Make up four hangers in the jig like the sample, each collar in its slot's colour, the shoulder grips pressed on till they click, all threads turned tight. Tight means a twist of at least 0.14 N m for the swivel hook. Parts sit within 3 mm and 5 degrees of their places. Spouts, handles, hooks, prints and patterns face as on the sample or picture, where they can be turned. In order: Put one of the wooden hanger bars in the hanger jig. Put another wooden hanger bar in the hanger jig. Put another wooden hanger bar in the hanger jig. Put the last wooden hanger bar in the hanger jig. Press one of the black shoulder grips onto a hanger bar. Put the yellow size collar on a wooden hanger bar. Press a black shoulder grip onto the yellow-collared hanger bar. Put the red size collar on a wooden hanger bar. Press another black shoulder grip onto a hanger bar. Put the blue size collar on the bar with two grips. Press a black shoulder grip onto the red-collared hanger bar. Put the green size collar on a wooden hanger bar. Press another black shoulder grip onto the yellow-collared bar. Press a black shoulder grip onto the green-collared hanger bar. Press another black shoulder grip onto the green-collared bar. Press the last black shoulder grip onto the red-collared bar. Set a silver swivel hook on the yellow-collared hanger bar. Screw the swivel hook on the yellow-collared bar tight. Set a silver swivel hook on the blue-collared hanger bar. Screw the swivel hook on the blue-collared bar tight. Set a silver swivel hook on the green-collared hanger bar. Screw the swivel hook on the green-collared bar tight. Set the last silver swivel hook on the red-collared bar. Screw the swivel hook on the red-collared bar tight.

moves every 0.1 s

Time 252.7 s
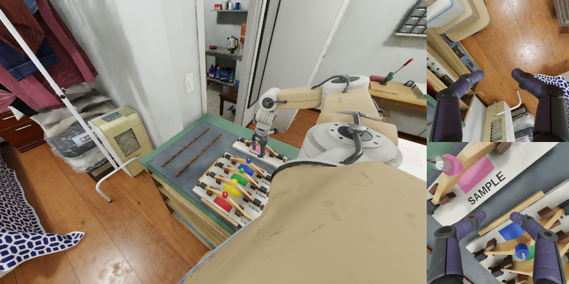C543 R560636376507599510524508403036t500474646i500526646e591541338 L394604239500600500409500458041t500529646i500471646e386518189 E452543

hold
hold
B499500499
B498503489
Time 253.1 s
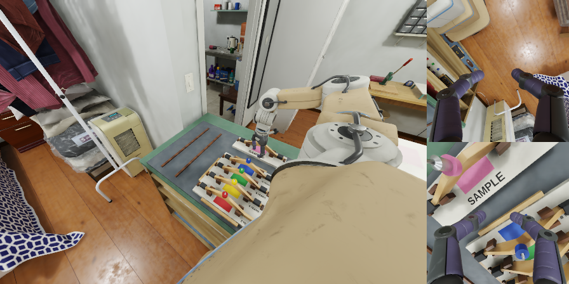C543 R560636376507599510524508403036t500474646i500526646e591541338 L394604239500600500409500458041t500529646i500471646e386518189 E452543

B495509473
B493515455
B491519444
B490520438
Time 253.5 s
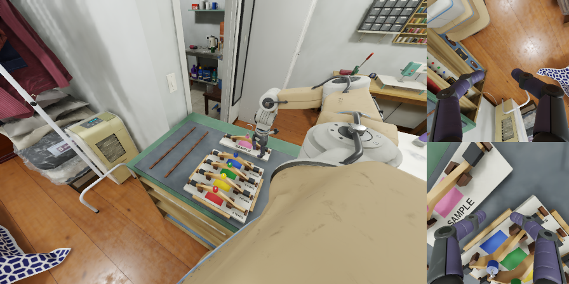C543 R560636376507599510524509403036t500474646i500526646e589541341 L394604239500600500409500458041t500529646i500471646e387518187 E452543

B491519443
B493515455
B496508474
hold
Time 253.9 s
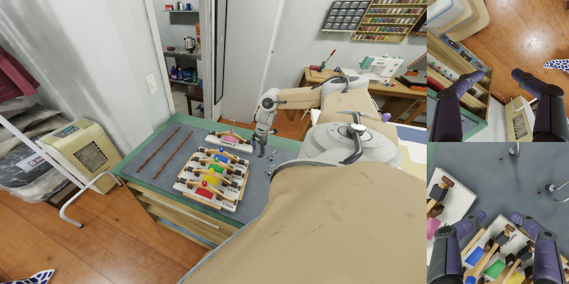C543 R560636377507599511524509403036t500474646i500526646e591541340 L394604240500600500409500458041t500529646i500471646e386518190 E452543

hold
hold
hold
hold
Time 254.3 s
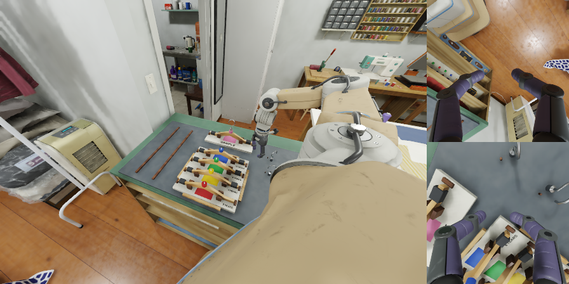C543 R560636376507599510524508403036t500474646i500526646e591541338 L394604239500600499409500458041t500529646i500471646e386518189 E452543

hold
hold
hold
R507493496500498500500
